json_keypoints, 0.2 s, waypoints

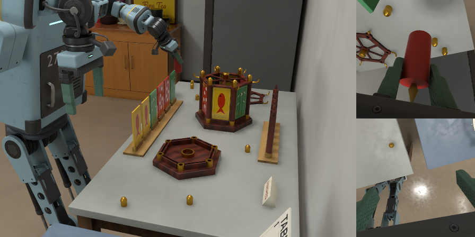R 412 -381 372, 0 0 -100, 0 -100 0, 110. L 302 612 195, 34 43 -83, -78 62 0, 35. Base. Camera 873 -1068 690, -29 86 -42, 95 32 0
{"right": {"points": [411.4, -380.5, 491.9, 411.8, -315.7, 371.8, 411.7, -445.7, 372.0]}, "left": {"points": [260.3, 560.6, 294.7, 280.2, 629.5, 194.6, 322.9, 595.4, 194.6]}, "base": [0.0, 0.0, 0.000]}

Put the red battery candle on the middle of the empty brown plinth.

{"right": {"points": [411.2, -380.7, 491.5, 411.9, -315.7, 371.5, 411.7, -445.7, 371.6]}, "left": {"points": [272.7, 526.6, 339.3, 299.8, 591.0, 239.2, 333.5, 560.9, 239.1]}}
